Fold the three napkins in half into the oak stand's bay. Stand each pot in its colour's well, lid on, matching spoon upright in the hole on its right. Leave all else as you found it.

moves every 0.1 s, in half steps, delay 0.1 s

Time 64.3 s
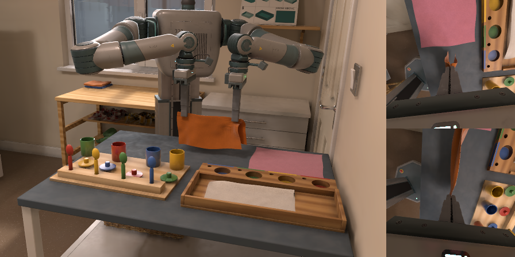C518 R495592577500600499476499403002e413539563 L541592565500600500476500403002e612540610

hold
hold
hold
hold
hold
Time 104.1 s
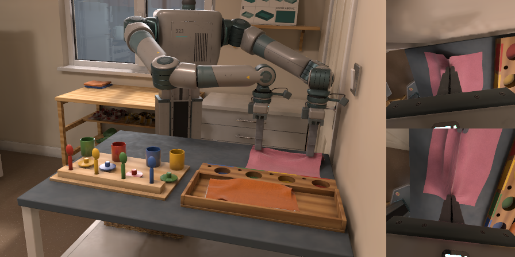C518 R563615561501600499476500403002e477550571 L606615549500600500476500403002e630557631

R472420505e484458482 L474420505
R468422506e480462482 L470420506
R464424502498500502500 L464422502498500500500e502454482
R462428501496500502500 L462426501496500500500e504450483
R459436497 L461434497494500501500e502452484
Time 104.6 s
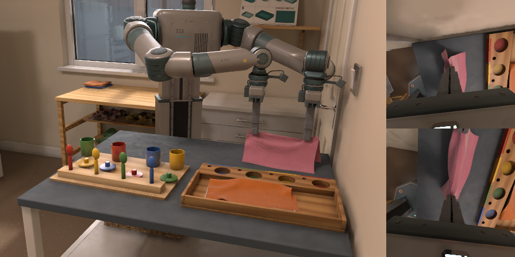C518 R557600561500600498476499403002e472542567 L601600550500600499476499403002e631550629

R461444495494500503500 L463444494494500501500
R463454492 L465456490494500501500
R467464490494500503500e478468488 L469464490494500501500
Re485474492 L477476493
R485488496
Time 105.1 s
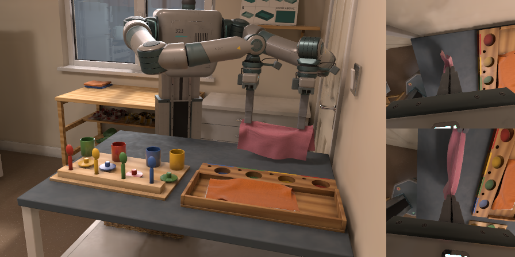C518 R551591559499600495476495403002e467536564 L595592548499600495476495403002e630545626

R492494501
hold
hold
hold
hold
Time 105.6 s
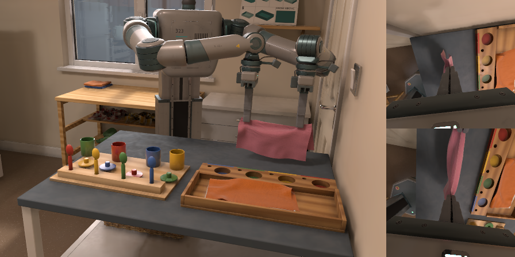C518 R551591559499600495476495403002e467535564 L594591548499600495476495403002e630545626

hold
hold
hold
hold
hold
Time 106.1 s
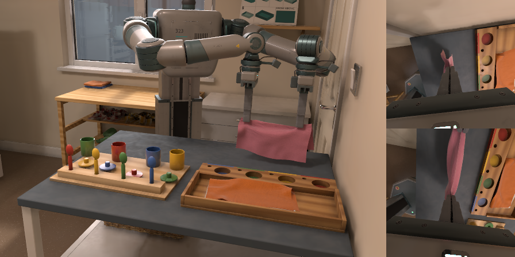C518 R551591559499600495476495403002e467535564 L594591548499600495476495403002e630545626

hold
hold
hold
hold
hold
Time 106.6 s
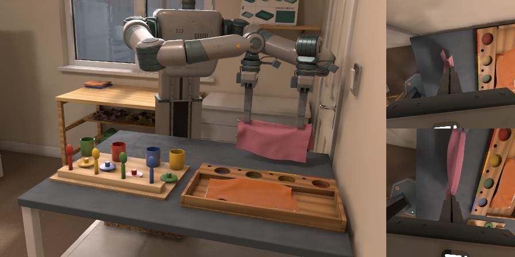C518 R551591559499600495476495403002e467535564 L594591548499600495476495403002e630545626

hold
hold
hold
hold
hold
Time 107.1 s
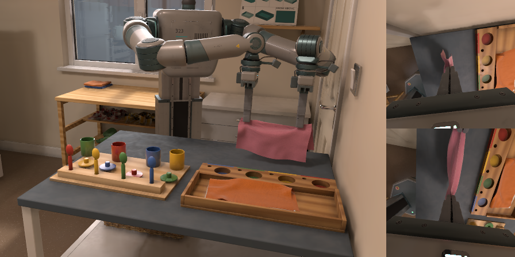C518 R551591559499600495476495403002e467535564 L594591548499600495476495403002e630545626

hold
hold
hold
hold
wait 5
R486492488492500501500 L488492485492500501500
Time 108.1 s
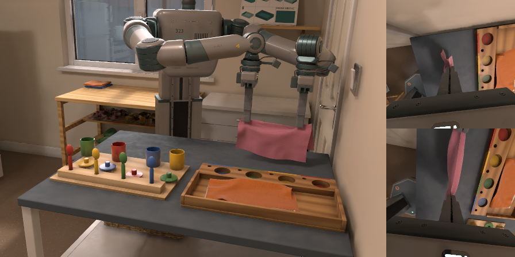C518 R551591559499600495476495403002e467535564 L594591548499600495476495403002e630545626

R477486473484500504500 L478486470484500504500
R467480456478500505500 L467480456478500505500
R461478446475500507500 L461478446472500505500
R458480438471500508500 L458480438471500508500
R455480431469500508500 L457480431469500508500
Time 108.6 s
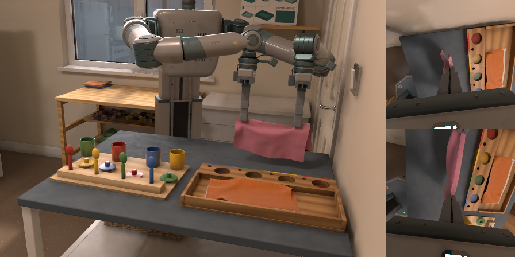C518 R546588552497599484476483404002e464532563 L590589541496599484476483404002e629545625

R455482423467500508500 L455482423467500508500
R452482417465500508500 L454482417465500508500
R449486409465502510500 L451486409463500508500
R448486403463502510500 L450486403461500509500e471520479
R450490399463500510500 L451488397461500509500
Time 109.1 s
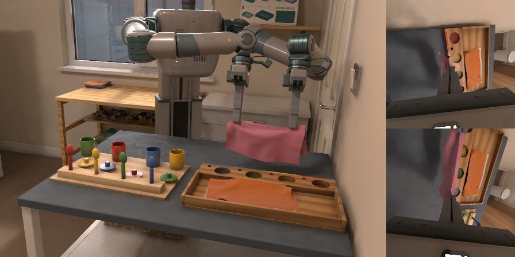C518 R537585535490591460478459412002e458527561 L580586523490591461478459411002e625549622

R453492393463500510500 L455490393461500509500
R457494390463500508500 L457494390463500508500
R459496390465500508500e488494497 L460496388465500508500
R461498390467500508500e486494498 L465498389467500508500
R463500392469500508500 L467500391466498506500
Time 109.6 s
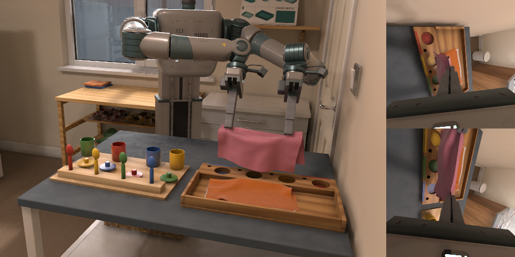C518 R529585513485579440481438424002e454525560 L572585502484579441481439423002e617553617

R465502391471500508500 L469504393468498506500e441522465
R469502395473500507500 L471502395470498506500
R470504399474500505500 L472504399472500505500
R472508403476500505500 L474508402474500505500
R473512409476500505500 L477512408476498505500
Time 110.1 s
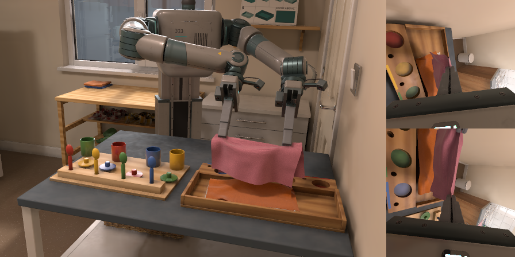C518 R523586493482566427483425436002e453526560 L567586481481566428484425436002e605557610

R475514412478500505500 L477514412478498505500
R478516420480500504500 L480516420482498502500
R480514430484500504500 L482514430484498502500
R484510452 L488508451488498501500
hold
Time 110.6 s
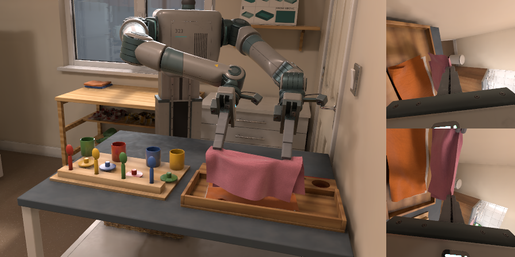C518 R520589478480557421486418444002e454530561 L563589467480558421486418444002e594557605

hold
R498498500498500500500
hold
R498500502
hold
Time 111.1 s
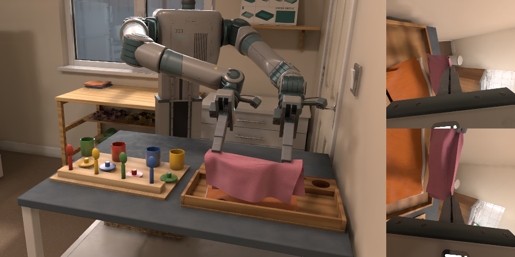C518 R519589476480556419486417446002e455531561 L563590464480556419487417446002e591557603

hold
hold
hold
hold
hold
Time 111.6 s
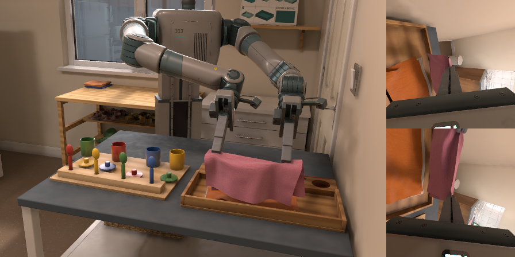C518 R519589476480556419486417446002e455531561 L563590464480556419487417446002e591557603

hold
hold
hold
hold
hold
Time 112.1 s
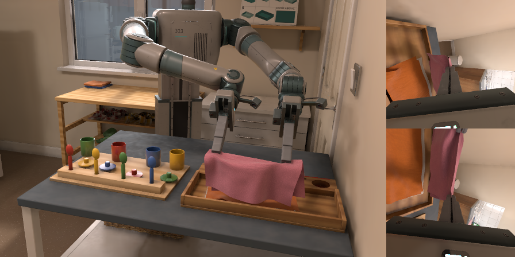C518 R519589476480556419486417446002e455531561 L563590464480556419487417446002e591557603

hold
hold
hold
hold
hold
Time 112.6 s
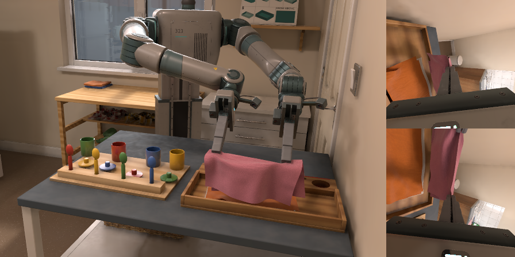C518 R519589476480556419486417446002e455531561 L563590464480556419487417446002e591557603

hold
hold
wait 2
R503492526504500500500 L505492526504500498500
R508486547510500499500e500486498 L510486547508500497500e540498515
R512480569514500496500e498478496 L514480571514500496500
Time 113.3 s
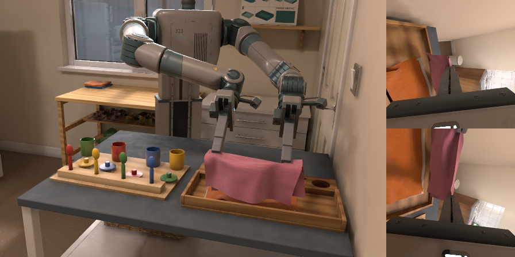C518 R519589477481556420486417445002e454530561 L563590465480556420486417445002e593557604

R516478581516502496500 L516476583516500496500
R515480589520502496500 L517478591520500496500
R515482591522502495500 L517482595522500495500
R511486595524500495500 L516486599523500493500
R510490602526500495500 L515490605525500493500
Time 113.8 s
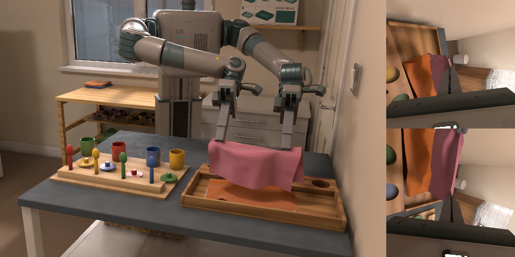C518 R522586492482566427484425436002e452526560 L566586481482565426484424437002e606557611

R507492608528500495500 L511492609527500493500e547480525
R503494612529500492500 L506496614531500492500
R500496617531502492500 L502496619533500492500
R494498620533502492500e482502498 L497498623535500492500
R488498620534500494500e482502498 L493498624535500490500
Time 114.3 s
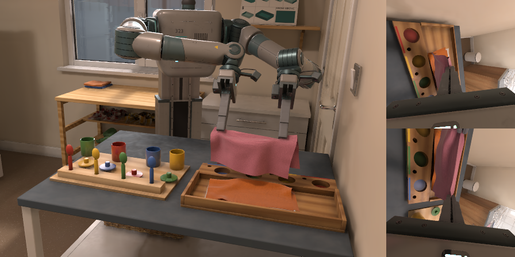C518 R524585513486579440481438424002e448525560 L567585501485578439481438424002e615554616

R484498621534500494500e478502499 L489498624537500490500
R480500621534500494500e471506497 L485500625535500490500
R478500619533500492500e468496498 L480500623535500492500
R470502618533500492500e464486498 L473504624533500492500e506492499
R466502617531500492500e458486499 L468504621533500492500e502486496
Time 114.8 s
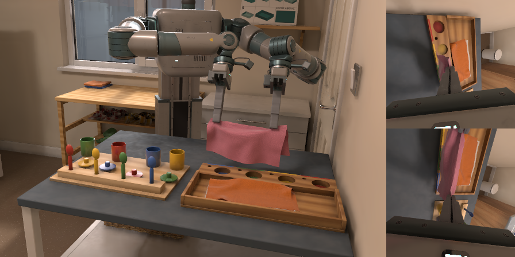C518 R521585536491590458478457412002e442525559 L565585524489590458478457413002e619551618

R459506616532502494500 L462508621533500490500
R455510616530502494500 L460510620531500490500
R455512612530500494500 L457510616529500492500e499480492
R457512610528500495500 L459512614527500493500e507460493
R460512607526500495500 L463512611527500493500e511452495
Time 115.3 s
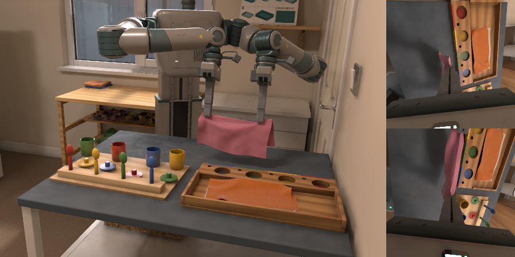C518 R514587558495597476476476406002e433526559 L557587546494597476477475406002e620548617

R466512605524500495500 L469512610525500493500e514448496
R470516602522500495500 L474516606524500495500e512456499
R475520598520500496500 L478520601522500495500e508476501
R479522593518500498500 L481522597520500496500e506492503
R480524587516500498500 L483524593518500496500e506490503
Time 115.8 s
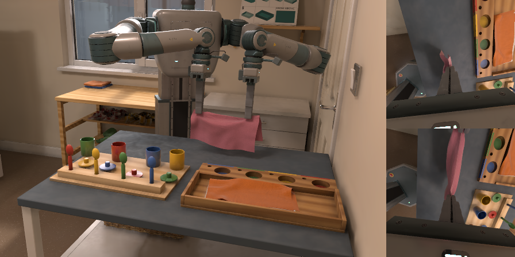C518 R508590577499600490476490403002e428532560 L551590565497599490476490403002e622541617

R482524583516500498500 L486524586516500496500e506486503
R485524574514500498500 L487524578514500496500e506486503
R488526554 L491526558
R493528529 L494528533506500497500
R495530511 L497530512
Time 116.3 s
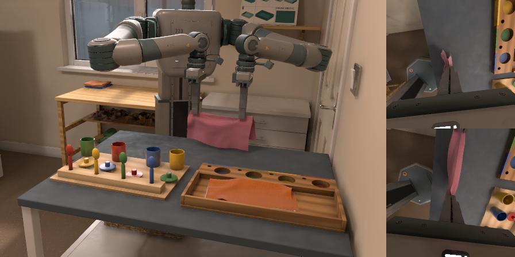C518 R505595591500600499476499403002e427537561 L548595579499600498476498403002e624540618

R498530498 L498532500
R495532489 L497534492
R494532485 L496534486
R492534481 L496532482
R491534477 L493532477
